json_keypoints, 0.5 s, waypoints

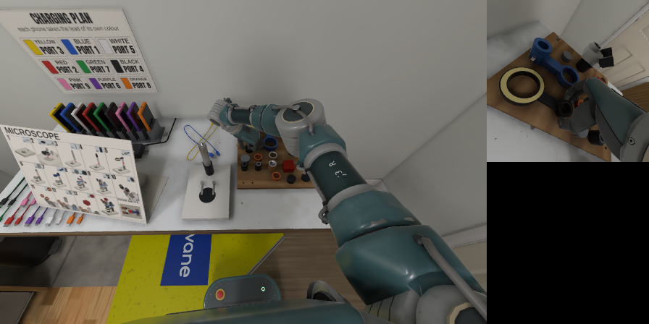R 625 -91 34, 0 0 -100, -10 -99 0, 38, tips 15 19 124, 24 72 125, 6 72 125, -10 40 66, -21 40 59. Base. Head -6 55. Camera 120 -14 639, 58 -6 -81, -10 -99 0
{"arm": {"points": [624.8, -91.0, 153.6, 627.9, -62.4, 33.6, 622.1, -119.9, 33.6], "thumb": [15.1, 19.2, 124.4], "index": [23.5, 72.0, 125.3], "middle": [6.1, 72.2, 125.0], "ring": [-10.2, 40.2, 65.9], "little": [-21.3, 39.6, 59.1]}, "base": [0.0, 0.0, 0.000], "head": [-0.103, 0.953]}

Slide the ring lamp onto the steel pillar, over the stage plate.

{"arm": {"points": [624.9, -91.1, 151.1, 627.0, -74.0, 31.1, 623.6, -108.3, 31.1], "thumb": [19.0, 61.1, 108.7], "index": [21.3, 49.7, 119.1], "middle": [5.5, 50.9, 117.8], "ring": [-10.2, 40.2, 62.9], "little": [-21.3, 39.6, 56.1]}, "base": [0.0, -0.1, 0.000]}
